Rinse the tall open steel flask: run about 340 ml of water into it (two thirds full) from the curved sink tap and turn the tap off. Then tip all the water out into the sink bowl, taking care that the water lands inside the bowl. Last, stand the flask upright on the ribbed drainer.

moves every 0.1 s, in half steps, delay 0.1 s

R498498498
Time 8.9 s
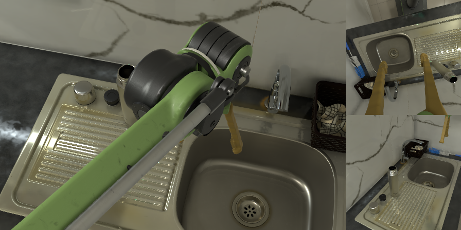C557 R519689354500600500403500523096e426613242

R500504498
R500518498e527516529
R500532496e525534529
R500538496e525542529
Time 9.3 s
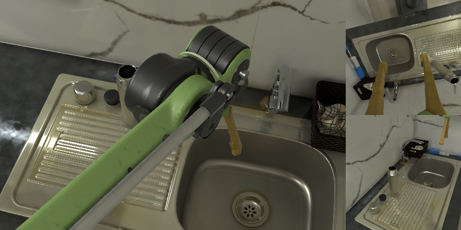C557 R519693354500600500403500523096e426614242

R500534498e525540529
R500522498e525528529
hold
hold
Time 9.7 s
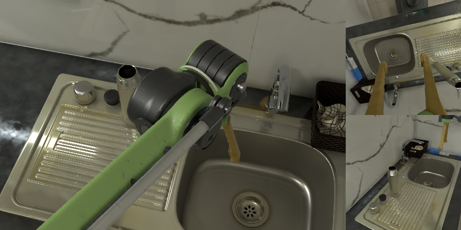C557 R519699354500600500403500523096e426623242

hold
hold
hold
R508506503500492496500
R517516508501482492500
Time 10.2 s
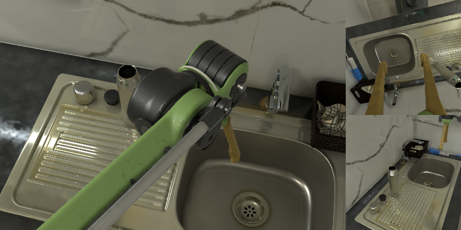C557 R519699354500600500403500523096e426623242

R524524515503476488500
R528528519504470484500
R530530521502468484500
R530530521502468484500
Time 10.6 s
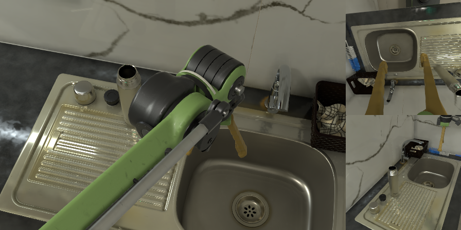C557 R524704358509600502401509506096e427623244

R530530521504468484500
R530528523504468484500
R529528527504468484500
R525526529504468484500
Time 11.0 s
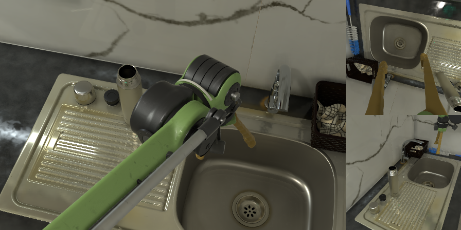C557 R531712363519598507404520481096e429623246

R521526529504468482500
R520526532504468482500
R518522534502468484500
R518522534502468484500
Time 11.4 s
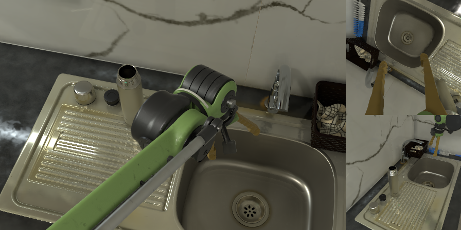C557 R536718371529595515415532459096e431623248

R514522536504468484500
R512522536504468484500
R512522538504466484500
R512520538504466484500
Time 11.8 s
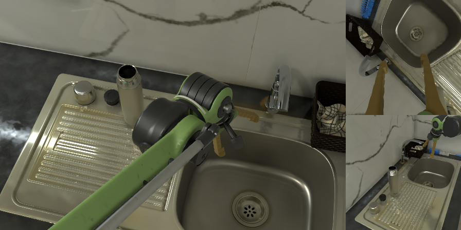C557 R539724379535591524432542440096e433623251

R510520535502468484500
R512518534500470482500
R517518530498472480500
R517518526496472477500
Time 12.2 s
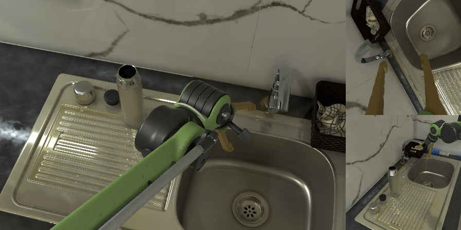C557 R542729388539586534455550426096e436623255

R519516524495472477500
R522516521495474475500
R524516517493476475500
R523512515491478475500
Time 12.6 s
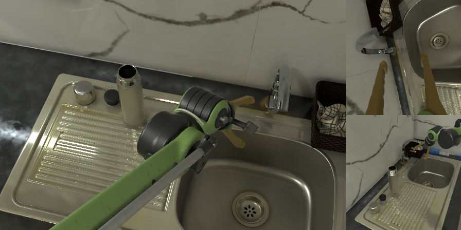C557 R547733394546579540481552417096e440624260

R524512517491478473500
R524512519493478473500
R520512518493478473500
R520512518491478473500
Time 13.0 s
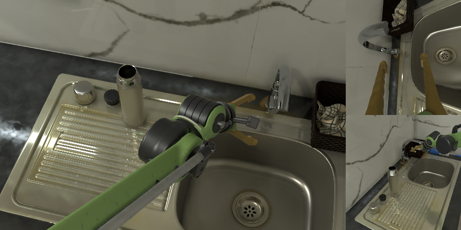C557 R552737398554572543507548412096e443625265

R516508520491478473500
R516508522491478473500
R513508524491478473500
R511508525491478475500
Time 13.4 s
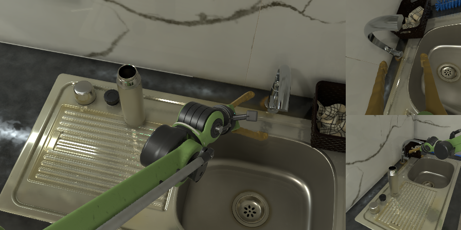C557 R556740404561563548531537413096e447626270

R507508527491478475500
R505508525493478473500
R505508527493478473500
R503506527491478473500
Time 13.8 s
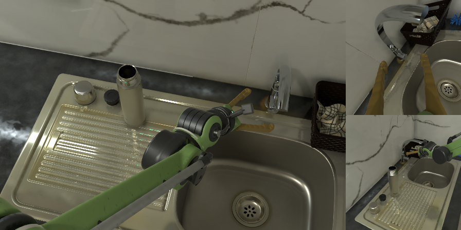C557 R558742410564554555552523418096e450628276

R501506526491478475500
R501506524493480477500
R502504518494484481500
R501502512495490487500
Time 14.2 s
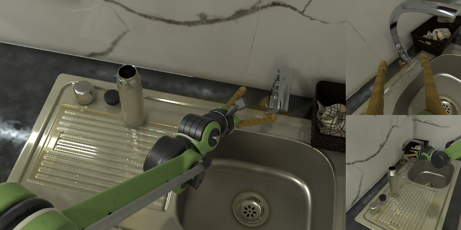C557 R558744416564545562568505426096e454630282

hold
R500498500500498498500
hold
R500498498
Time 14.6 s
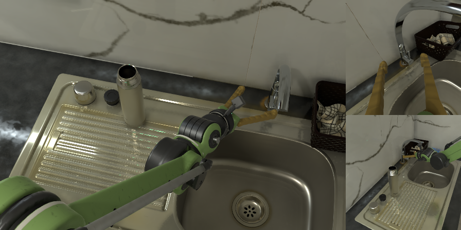C557 R558745418564542564571499430096e455631284

hold
hold
R500496496
R500494496
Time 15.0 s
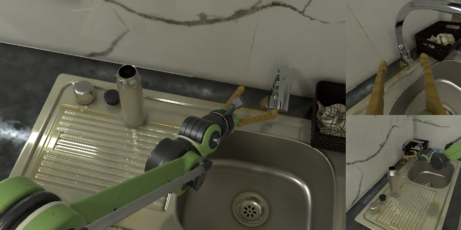C557 R558745418564542564571499430096e455631284

hold
hold
hold
R509504511
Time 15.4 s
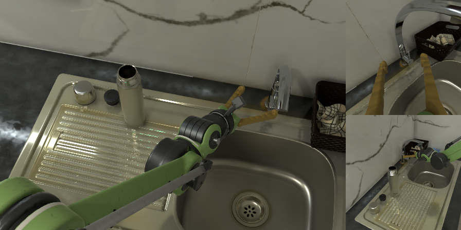C557 R559745418564542564571499430096e455631283

R519512526
R526518537500498502500
R528518539
R532518542500498500500
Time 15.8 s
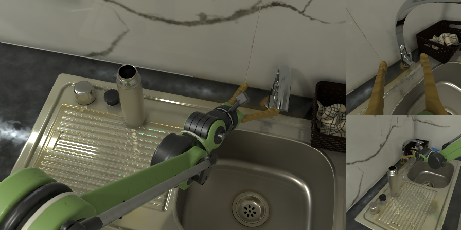C557 R562747423563543565572500430096e459634289

R526518541
R505512529
R482506518
R469504509
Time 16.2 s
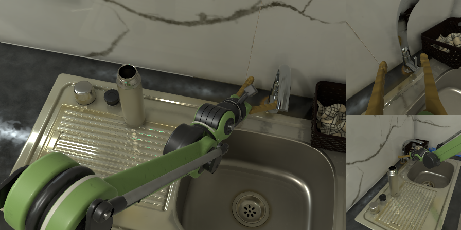C557 R567752432563543565572500431096e464638296

R465508506
R465514508
R471520507
R475524507
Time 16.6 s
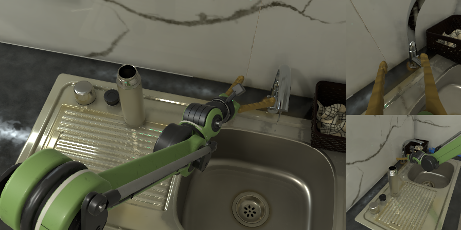C557 R560754434563542565572499431096e462638298

R483524506
R493514505
R500506504
hold
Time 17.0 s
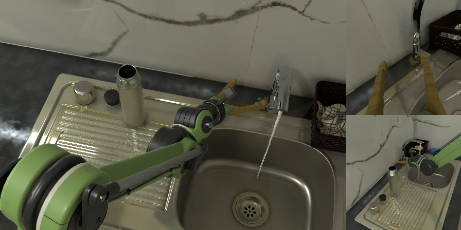C557 R555758435564542565572499430096e462640301

hold
hold
R493482489
R479466473
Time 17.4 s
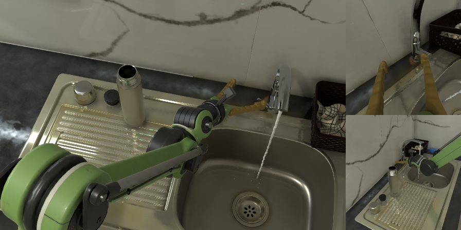C557 R555758435563543565572499430096e462640301

R455456457500498502500
R435458452495498506500
R419462451493496507500
R413466450493496507500
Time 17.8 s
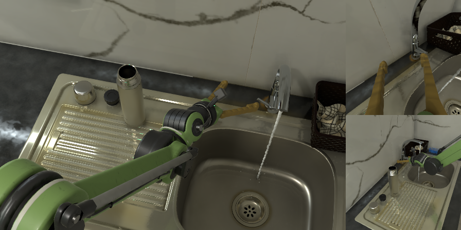C557 R546751427562545565572500431096e454633290

R413470450493498507500
R413470450491498507500
R413470450491498507500
R413470450493498507500
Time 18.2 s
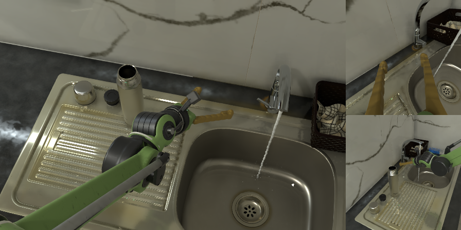C557 R526744416558552563574499433096e442626272

R413468450493498507500
R413468452493496507500
R411470454491496507500
R410472458491496509500
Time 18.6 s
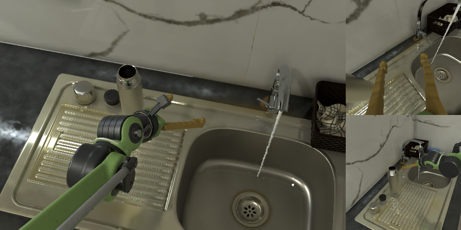C557 R507737406554559560575500434096e432623253

R407472469491496509500
R404474481491494509500
R400478499489490509500
R400480513489490511500
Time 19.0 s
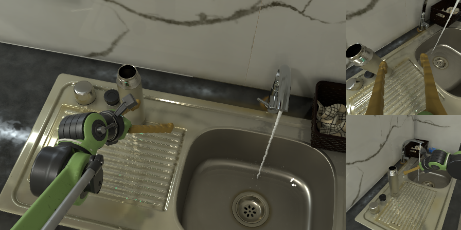C557 R486732399548567557577499436096e428623236

R402484527489488511500
R412486534489488509500
R430490530491490507500
R454494519495492506500
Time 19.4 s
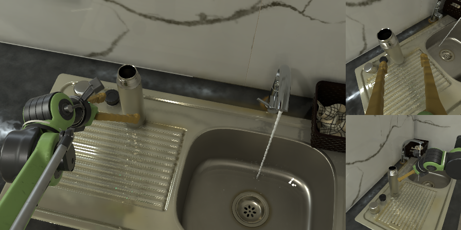C557 R465728403539574554581499442096e429623235

R477496507
hold
R500496500500500502500
hold
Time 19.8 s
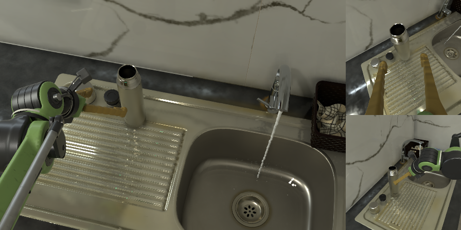C557 R458728406536577553583499445096e430623237

R502498502
R512500517
R524502537
R536504552
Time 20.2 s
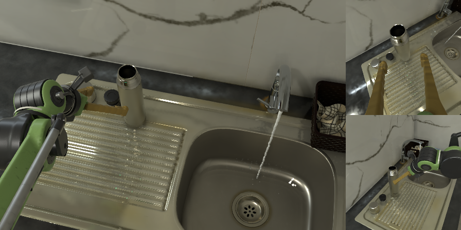C557 R459728408535577553583500445096e430623240

R541506561
R540514559
R533522550
R524524533
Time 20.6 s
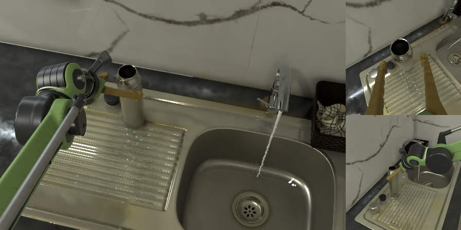C557 R468731421535577553583500445096e431623254

R514522522
R505512509
hold
hold
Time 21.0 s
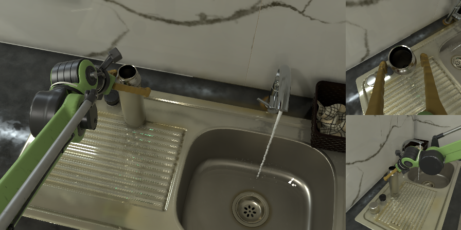C557 R472736427535577553583500445096e432624263

hold
hold
R500496498500500500460
R500496498500500500460
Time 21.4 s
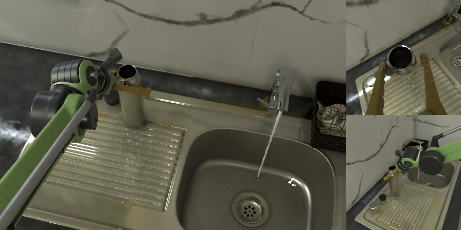C557 R472736427535577553583500445096e432624263

R498496498500500500460
hold
R500498498500500500460
R500498498502500500460
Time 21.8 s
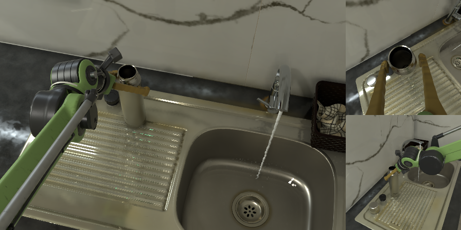C557 R472735427535577553583500445082e432624263

R500496498502500500461
hold
hold
hold
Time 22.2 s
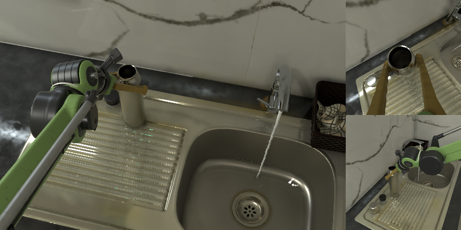C557 R472736427535577554583500445071e432624263

hold
hold
R507476493
R522456486
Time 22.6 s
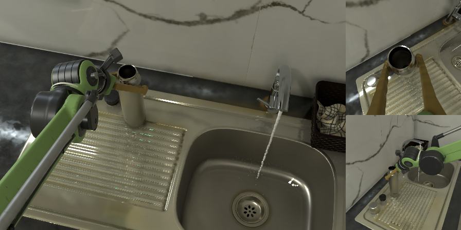C557 R472736427535577554583500445070e432624263

R550458471500506500500
R577474462500510498500
R592486454500512498500
R596494450500514498500
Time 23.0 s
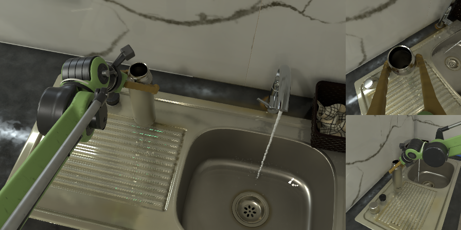C557 R483729422537577552581500442070e432623256

R598498453500514500500
R596498452500514500500
R596496452500514498500
R596496452500514498500
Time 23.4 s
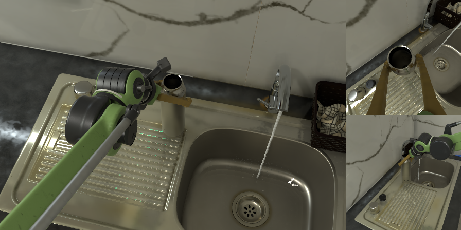C557 R505728412541577548575501434070e432623254

R598500453500514498500
R596506452498514498500
R589524458498516498500
R582546467500516500500
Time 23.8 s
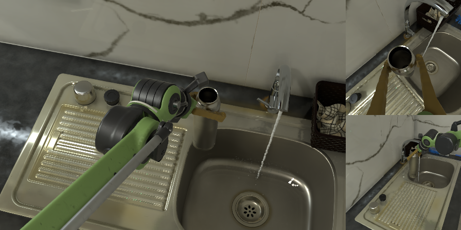C557 R526729402546577544568500427070e434623254

R569570480500514500500
R553586490498512500500
R543594495498512500500
R543594495498512500500
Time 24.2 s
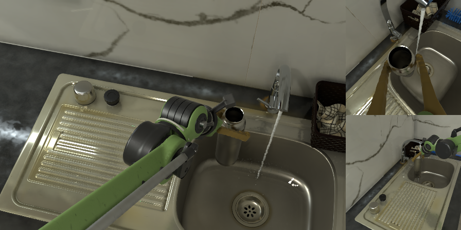C557 R542744397551577539561500420070e442625265

R545590495500512500500
R551584496500510502500
R567562497500506502500
R581538497
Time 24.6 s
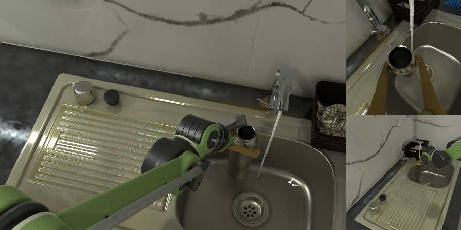C557 R552766396554576535554500416070e454630281

R569518498498502500500
R547506497
R522498498
hold
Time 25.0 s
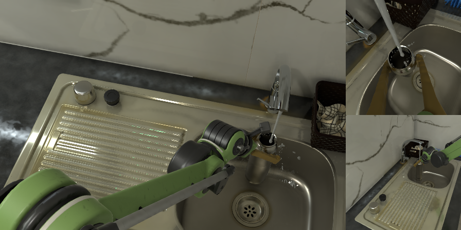C557 R567772396555577533552500415070e464635288

hold
hold
hold
hold
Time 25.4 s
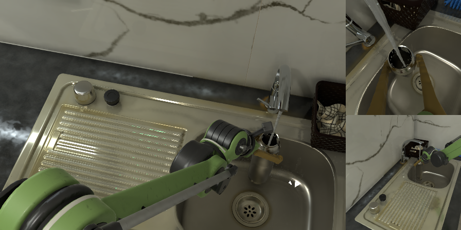C557 R568772396555577533552499415070e464635288

hold
hold
hold
hold
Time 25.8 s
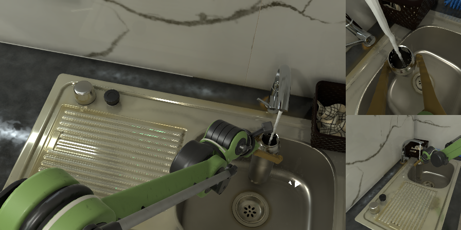C557 R568772396555577533552500415070e464635288

hold
hold
hold
hold
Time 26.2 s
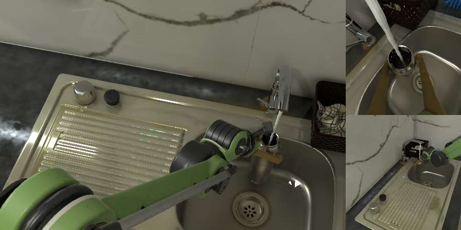C557 R568772396555577533552500415070e464635288

hold
hold
hold
hold
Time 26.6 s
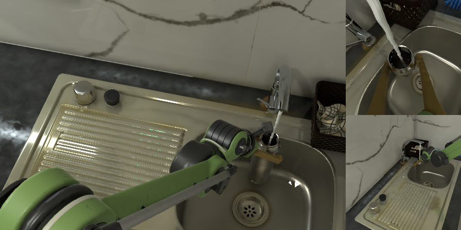C557 R568772396555577533552500415070e464635288

hold
hold
hold
hold
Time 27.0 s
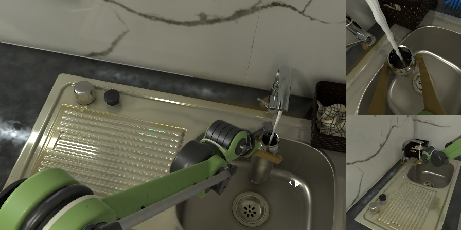C557 R568772396555577533552500415070e464635288

hold
hold
hold
hold
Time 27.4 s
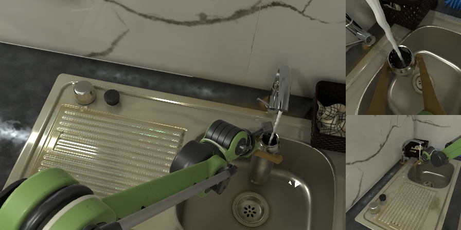C557 R568772396555577533552500415070e464635288

hold
hold
hold
hold
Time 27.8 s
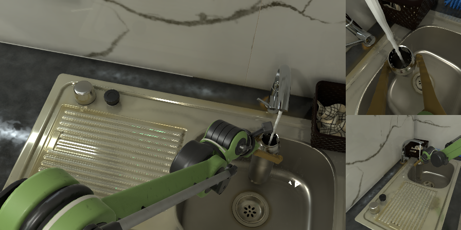C557 R568772396555577533552500415070e464635288

hold
hold
hold
hold
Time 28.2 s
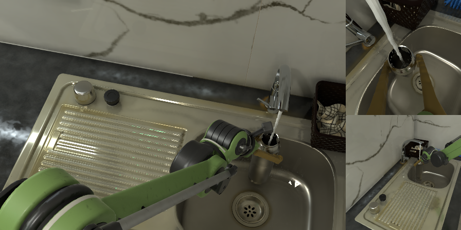C557 R568772396555577533552500415070e464635288

hold
hold
hold
hold
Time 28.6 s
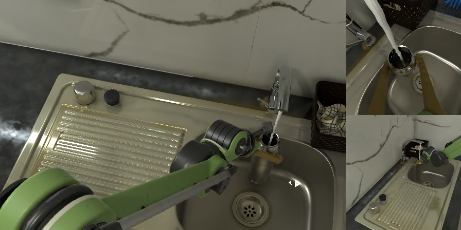C557 R568772396555577533552500415070e464635288

hold
hold
hold
hold
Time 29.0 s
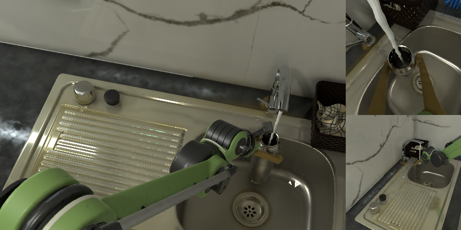C557 R568772396555577533552500415070e464635288

hold
hold
hold
hold
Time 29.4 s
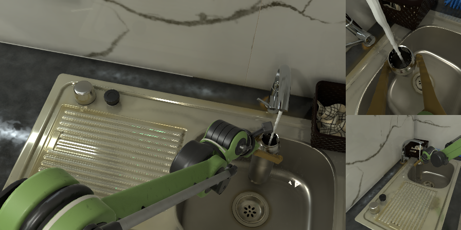C557 R568772396555577533552500415070e464635288

hold
hold
hold
hold
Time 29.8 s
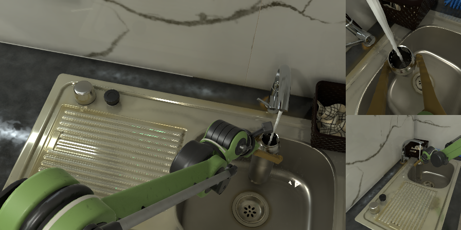C557 R568772396555577533552500415070e464635288

hold
hold
hold
hold
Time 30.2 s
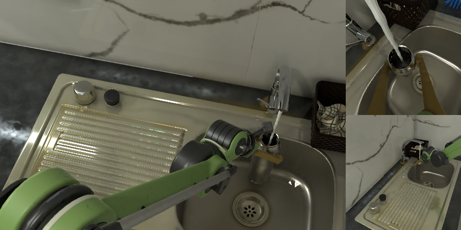C557 R568772396555577533552500415070e464635288

hold
hold
hold
hold
